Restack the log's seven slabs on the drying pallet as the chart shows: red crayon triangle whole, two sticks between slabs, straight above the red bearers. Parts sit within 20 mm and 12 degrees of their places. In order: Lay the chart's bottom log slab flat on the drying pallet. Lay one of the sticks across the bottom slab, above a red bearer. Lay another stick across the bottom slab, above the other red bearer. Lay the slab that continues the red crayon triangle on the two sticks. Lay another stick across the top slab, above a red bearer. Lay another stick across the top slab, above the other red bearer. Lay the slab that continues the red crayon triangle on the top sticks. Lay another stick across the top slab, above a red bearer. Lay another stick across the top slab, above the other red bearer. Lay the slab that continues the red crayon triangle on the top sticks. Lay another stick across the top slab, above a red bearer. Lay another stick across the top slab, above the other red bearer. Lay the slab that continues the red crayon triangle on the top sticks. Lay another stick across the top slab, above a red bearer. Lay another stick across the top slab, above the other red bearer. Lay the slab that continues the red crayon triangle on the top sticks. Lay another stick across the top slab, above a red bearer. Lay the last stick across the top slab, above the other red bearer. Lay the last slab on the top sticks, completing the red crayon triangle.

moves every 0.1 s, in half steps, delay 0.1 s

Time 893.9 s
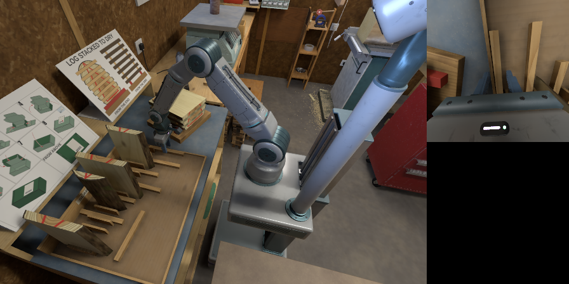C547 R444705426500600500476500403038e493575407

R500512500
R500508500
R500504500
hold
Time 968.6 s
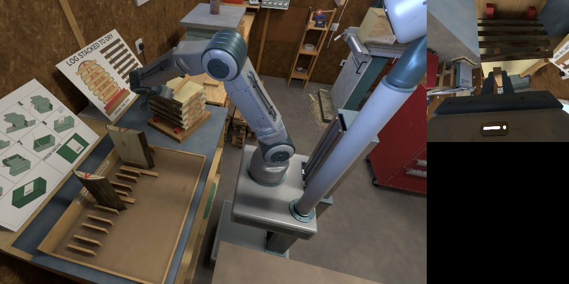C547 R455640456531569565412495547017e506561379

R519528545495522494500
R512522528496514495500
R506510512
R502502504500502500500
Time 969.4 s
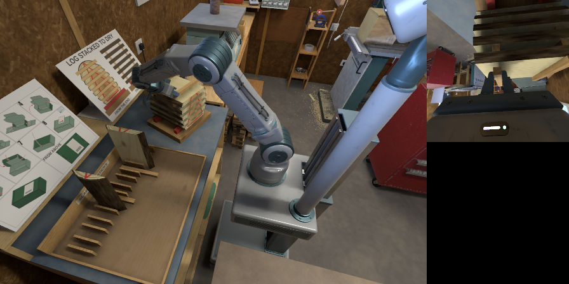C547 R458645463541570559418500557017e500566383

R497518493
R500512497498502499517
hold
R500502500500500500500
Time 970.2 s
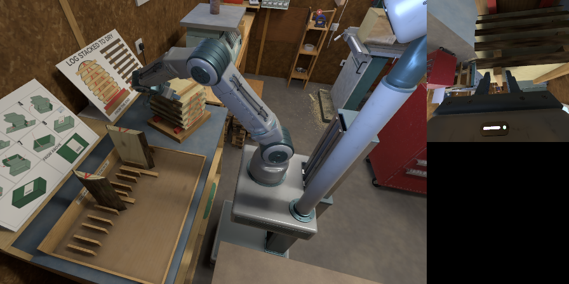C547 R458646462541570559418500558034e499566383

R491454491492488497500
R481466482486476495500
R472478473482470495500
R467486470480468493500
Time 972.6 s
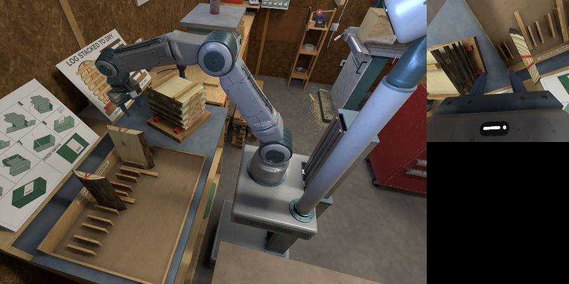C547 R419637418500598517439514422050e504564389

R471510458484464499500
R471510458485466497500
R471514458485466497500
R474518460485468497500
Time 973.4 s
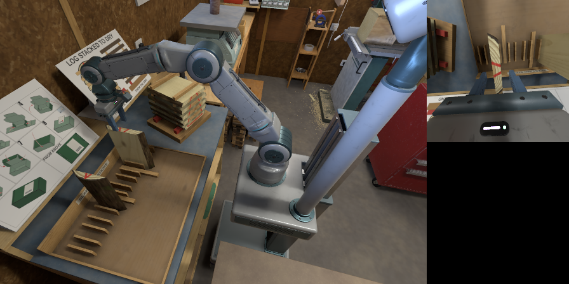C547 R409643403500600500476500403050e496571392

hold
hold
R502518504
R507534507
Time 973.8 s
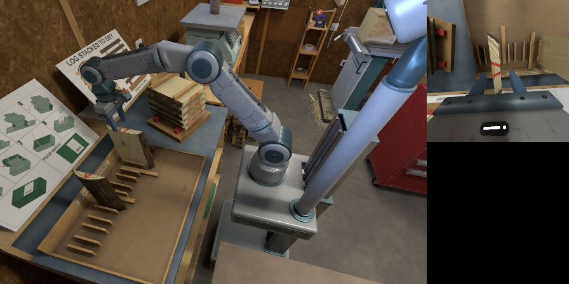C547 R410644404500600500476500403050e496571393

R505536506
R502528504
R500524500
R500524500
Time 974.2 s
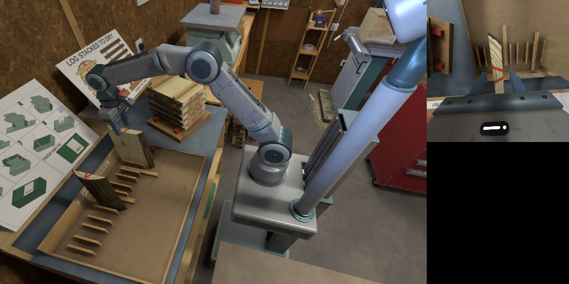C547 R410651404501600500476500403050e495572393

R500524500
R500524500
R500524500
R500522500500500500460
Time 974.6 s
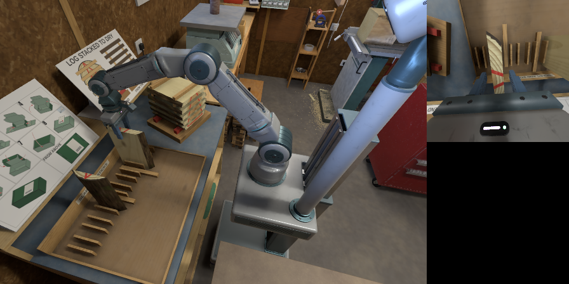C547 R410656404500600500476500403050e494573394

R502514501500500500460
R502506501500500500464
hold
hold
R500478500
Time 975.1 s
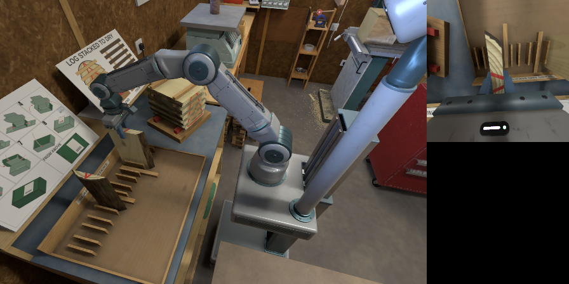C547 R410658404501600500476500403022e493573394

R500454500
R504430501499504504500
R513424502497508505500
R528430505492520504500
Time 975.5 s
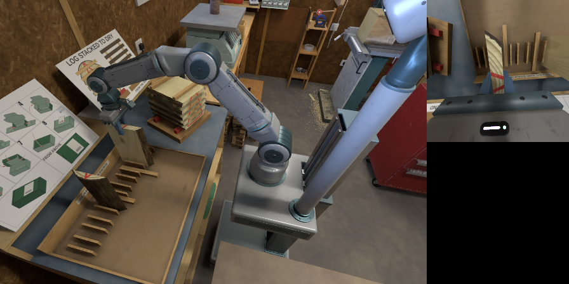C547 R411648404499600499474499403022e497570393

R543442508488530506500
R557458513487534508500
R563466518485534507500
R562472519485534507500
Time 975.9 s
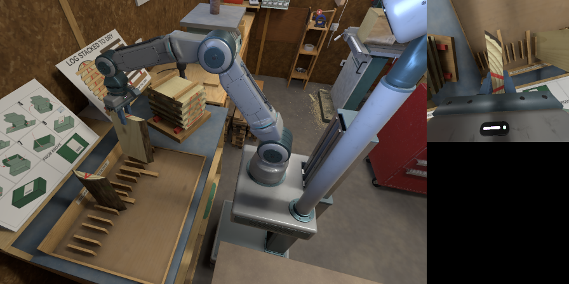C547 R421638406493599491455489412022e510560394

R558474521484534509500
R559476524485532511500
R557476527485532511500
R551474531486532512500
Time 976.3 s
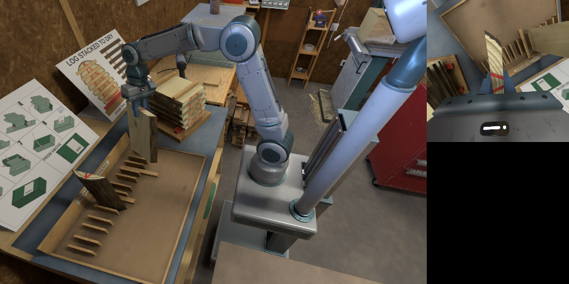C547 R433633411482597482436475428022e525552393

R545474534485532514500
R542474537486532517500
R540474540485530519500
R538474544486530520500
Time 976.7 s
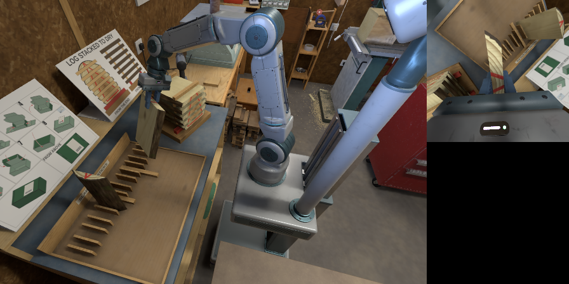C547 R442628419466591478425460448022e537548391

R534476546487528522500
R531476546488528524500
R530478548490526525500
R526480550490526528500
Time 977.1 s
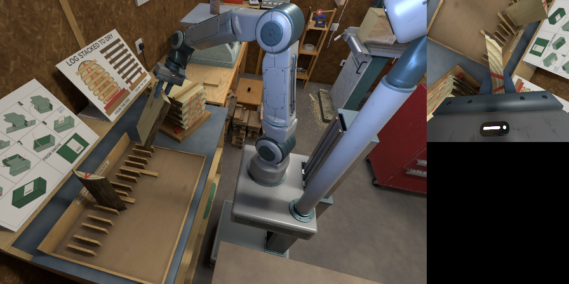C547 R450624428447582479424443469022e546546388

R525482552489524529500
R523482550492524529500
R523484550492524529500
R522488549494524530500
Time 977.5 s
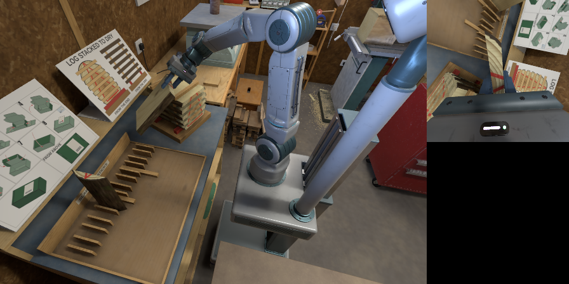C547 R455621439428568486434426486022e550545387

R520490551495524531500
R520492551497524532500
R520494548498524530500
R520500548498526530500
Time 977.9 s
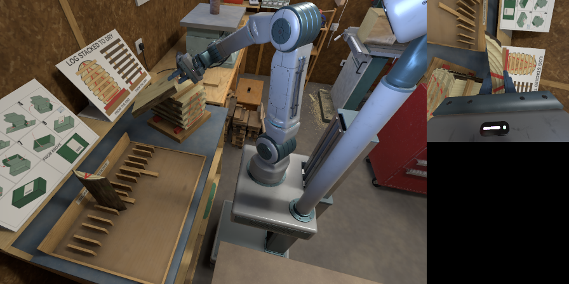C547 R459619450413550498451413498022e551545388

R519504550501526530500
R520510551504526529500
R522516552503528527500
R525522552503528527500
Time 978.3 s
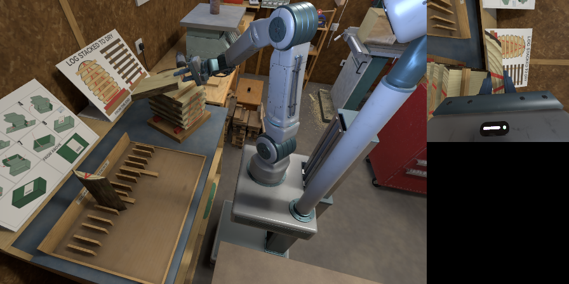C547 R463621461406531517469405505022e549546393

R523526550506530526500
R523532548509530526500
R522536542508530523500e469524561
R519540535508530520500
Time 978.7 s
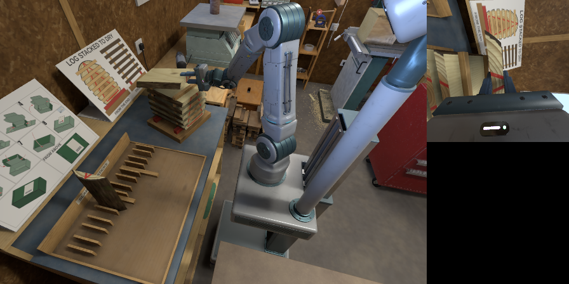C547 R468628472409513539487401505022e543550403

R519540528509528519500
R513536516508520513500
R509526509506514509500
R505510503
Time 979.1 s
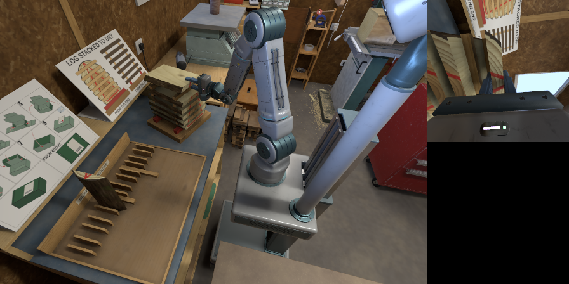C547 R472637477417503556497400502022e536555413

R503500500502502504500
R500496500502500504500
hold
hold
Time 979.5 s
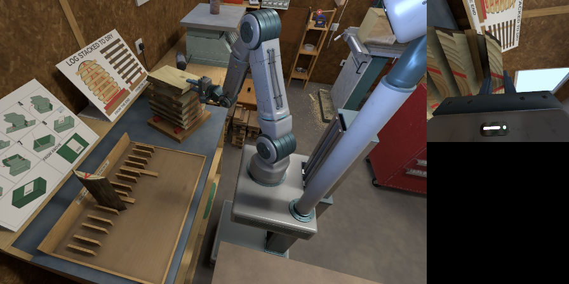C547 R472638477418502557498400501022e536555414

R507504497
R512512496502502504500
R508516499504502505500
R502512501
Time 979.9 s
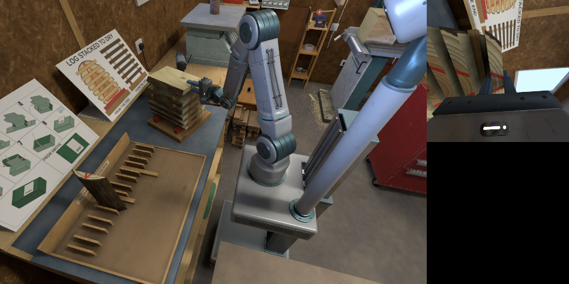C547 R474640477419502558499400501022e535557416

R497510500
R496508502
R497506500
R497506500500500503510
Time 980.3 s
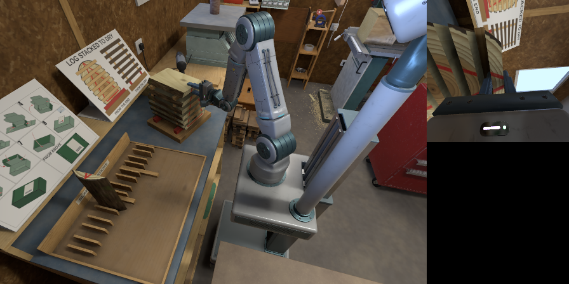C547 R473643477419501558499400500022e532559419

R500504500499500502506
hold
hold
R504500501
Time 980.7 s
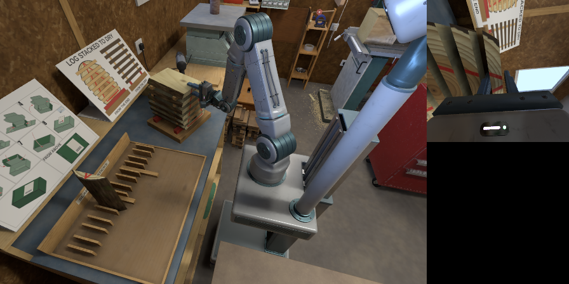C547 R473644477419500558500400500028e532560420

R528500505
R555500509
R574500513500498500500
R577498512501494498512
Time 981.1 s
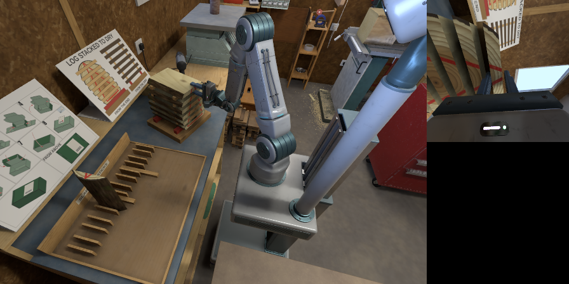C547 R481644478419500558500400501028e536559421

R560494512501484491500
R540492509503474482500
R519492497503470475500
R504494481504470473500
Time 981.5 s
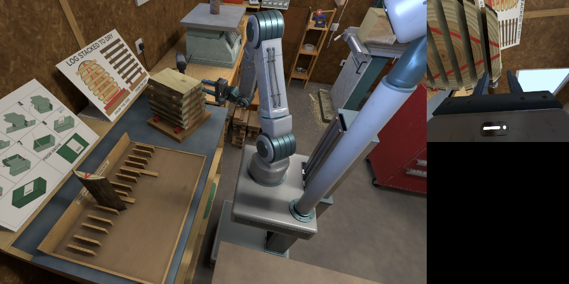C547 R492643481412507547491400498040e544556419

R490494466504472473500
R479494456505474472500
R473496447505474469500
R471498443505474469500
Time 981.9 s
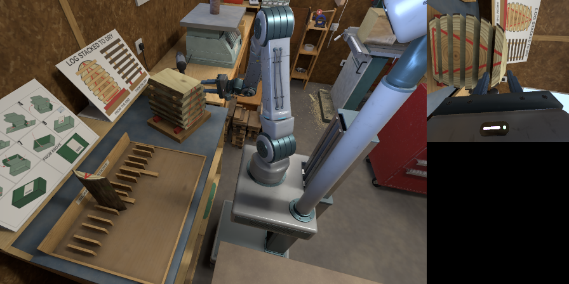C547 R490642473407525529472404492040e547551409

R469500439506474470500
R466502437509476470500
R463504435509476470500
R462506432509476470500
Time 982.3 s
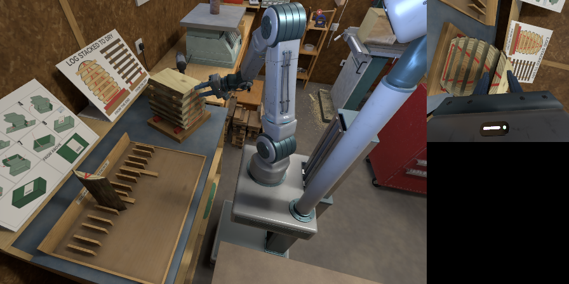C547 R483642460411544514454414480040e549547397

R461510434511476471500
R459514432512476469500
R455518435512476469500
R452522437513476470500
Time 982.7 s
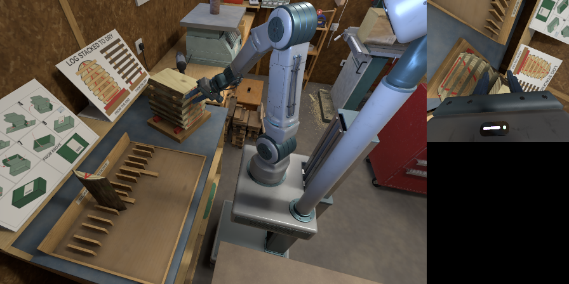C547 R474644446422562504441428464040e550545389

R449528437517476473500
R449534437518476474500
R447540436518476474500
R444546437519476477500
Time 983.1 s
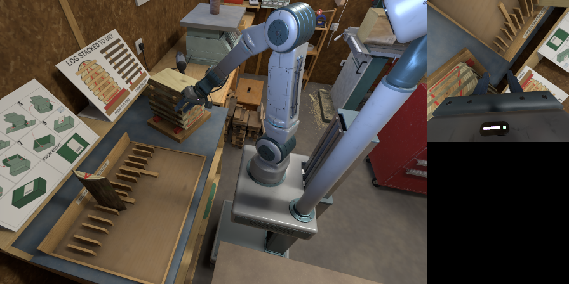C547 R463651432436577500436446446040e546546388

R443552435522476479500
R443560431524474483500
R443564431525472486500
R445570432524472487500
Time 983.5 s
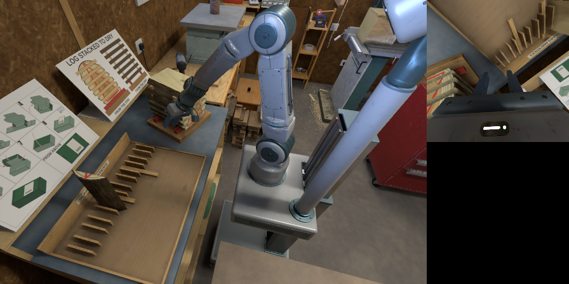C547 R450663418448585502441466427040e533549389

R448574434522474489500
R451576434523474492500
R453576435523472494500
R454578436521472495500
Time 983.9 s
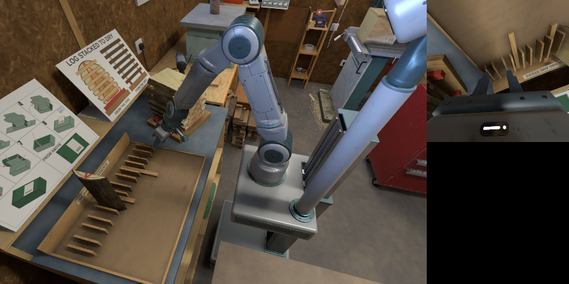C547 R439679404454588508456484412040e514557386

R458572441518474498500
R465564449516478499500
R476546464512484501500
R484532474507488500500
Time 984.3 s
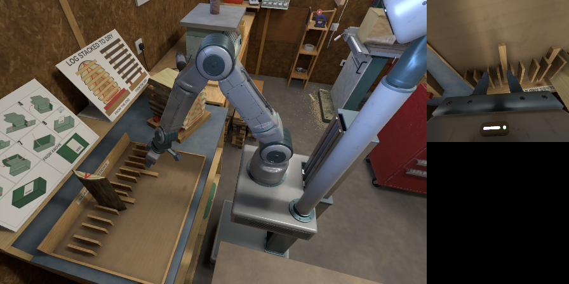C547 R430694392454588511472497404040e500566382

R491514489504494501500
R497504498
hold
hold
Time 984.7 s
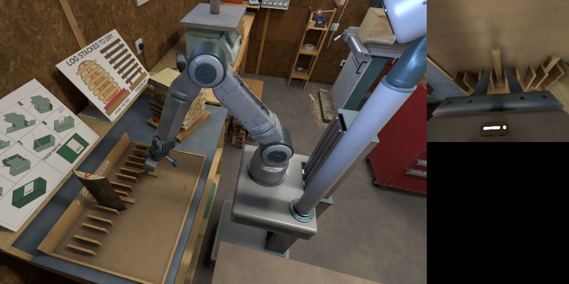C547 R429696390453588512476500403040e498567381

R494512501
R489522502
R485528504
R487526505
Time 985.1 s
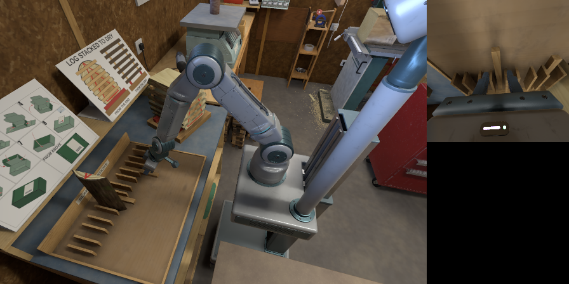C547 R427700390453588512475500403040e494571383

R488524504
R489522502
R489518502
R492516501
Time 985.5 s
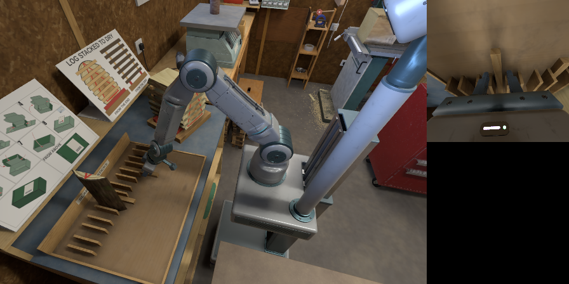C547 R424705391453588512475500403040e490575385

R495512504
R496506502
R497502500
hold
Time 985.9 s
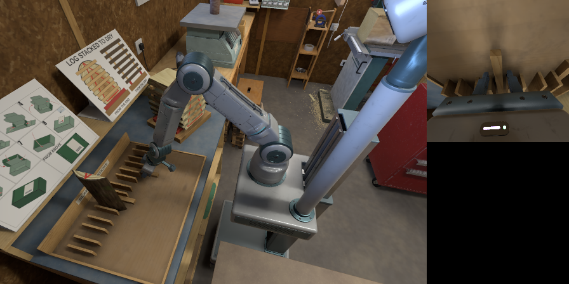C547 R423707391453588512475500403040e489576386

R500500500500500500460
hold
R500500500
hold
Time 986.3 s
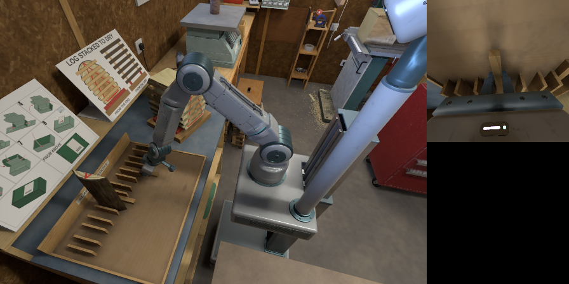C547 R423707391453588512475500403017e489576386

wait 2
R500472500
R500442500
R502420504497500500500
R499416512495502504500
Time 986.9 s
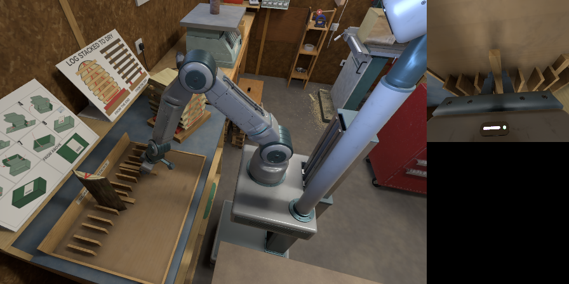C547 R423699391453588511476500403017e495569381

R497420532488508511500
R497426549480514518500e563466591
R496428565478516521500e567474613
R494430574480518522500e570484610
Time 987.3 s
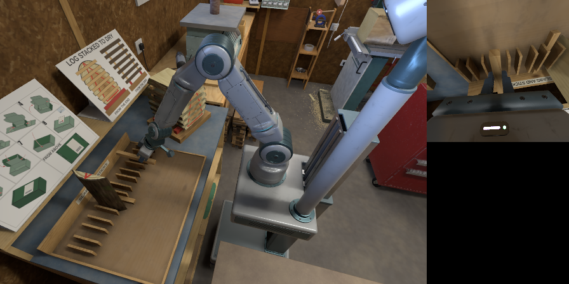C547 R423682399446584506469487406017e508562395

R494432579480518522500e573490605
R495430587477520523500e576498600
R496426593476520520500
R495428594477522518500
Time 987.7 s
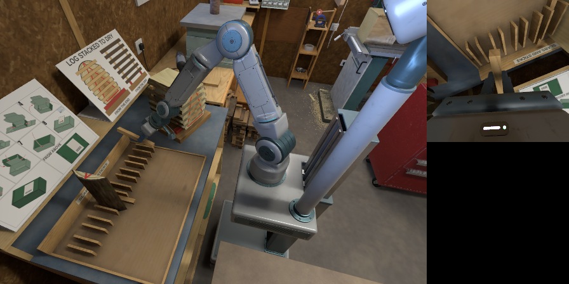C547 R422667417434575502460467414017e524560414

R492428595480522515500
R493430593482524512500
R495430594484526506500
R493432593483526500500
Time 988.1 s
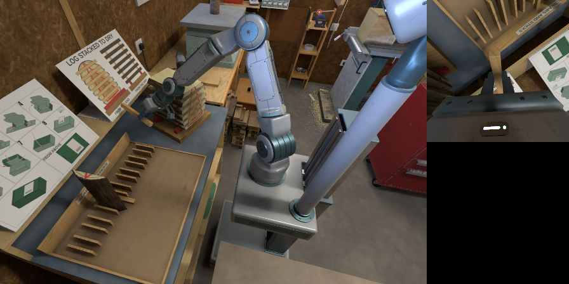C547 R421652437427569504450451428017e535560422

R492436592483528496500
R493438590486532492500
R496444583489534488500
R499450575491534484500
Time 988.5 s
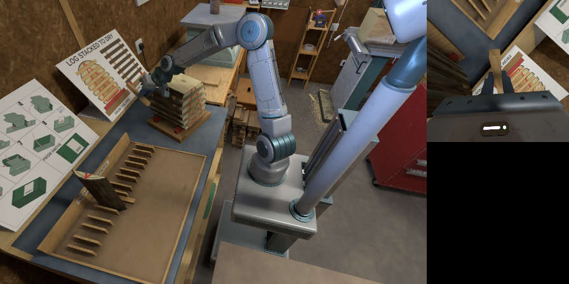C547 R420638456432572511435446447017e531558415

R501460569494534481500
R504466564495534479500
R506476558498534479500
R509484553498534479500
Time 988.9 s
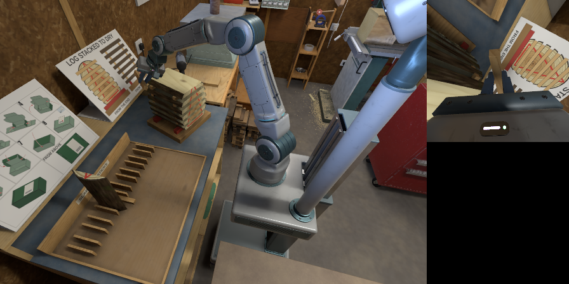C547 R421630470447582522417454468017e521559409

R512488550499534480500
R512492545501534478500
R513494541502534480500
R514496539502534480500
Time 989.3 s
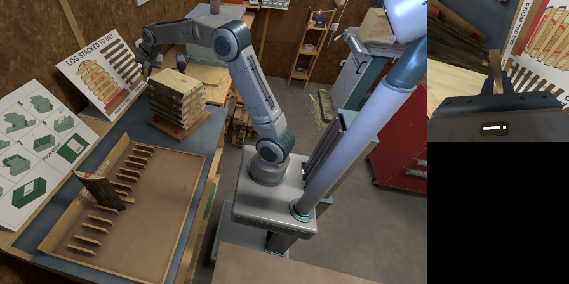C547 R423627480467589532406468491017e511565409

R516498536502534480500
R518502534504536481500
R517506531504536481500
R517506529503534482500
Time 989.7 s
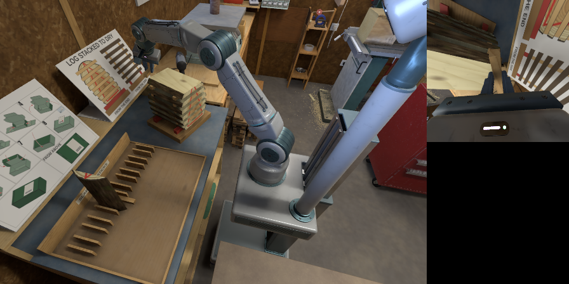C547 R427627488489591539403482516017e501573411

R518510527504534483500
R520514524505536482500
R519522518504536483500
R517528517504534483500
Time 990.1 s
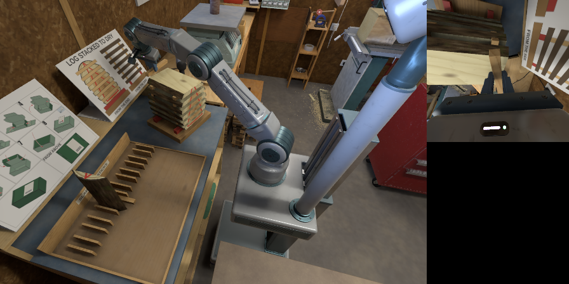C547 R431630493511590542409493540017e492586415

R516526516503528485500
R510522510501522488500
R507512505501514496500
hold
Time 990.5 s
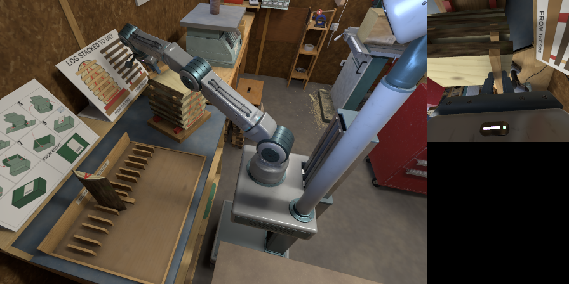C547 R433635495527588539418500557017e486599420

R503498500500500500500
hold
R498502499
R497510498
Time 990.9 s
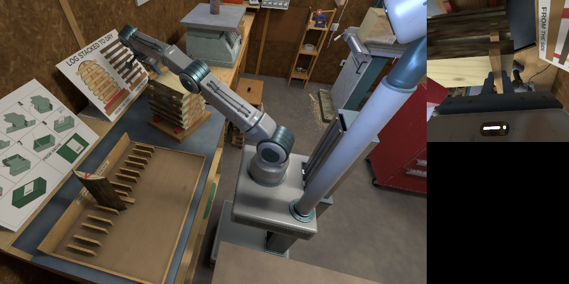C547 R433635496528588539418500558017e486598420

R496518495500498500500
R498520496
R500512497500500500517
R500506500500500500500
